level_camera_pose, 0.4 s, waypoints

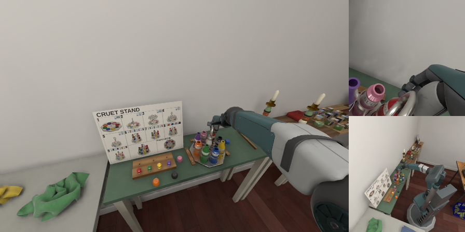R 229 446 514, -3 99 11, 12 -10 99, 10, tips 16 37 123, 25 63 126, 6 62 126. Base. Camera 570, 0 55 83, 100 0 0
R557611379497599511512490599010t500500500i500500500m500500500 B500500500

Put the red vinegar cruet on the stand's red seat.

R558611379497599511512490599000t502514495i498493498m500491497
